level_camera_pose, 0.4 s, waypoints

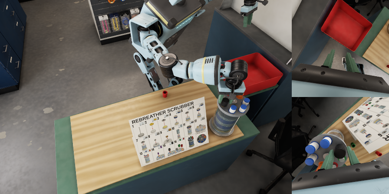R 364 781 586, 1 100 -1, -100 1 10, 40. L 635 710 1163, 16 97 -20, -77 0 -63, 36. Base. Camera 1084, -4 78 62, 100 5 0
R591695397501600499400501510040 L659678541516597480423500437036 B500500500

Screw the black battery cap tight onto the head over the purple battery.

R591696397501600499430500429040
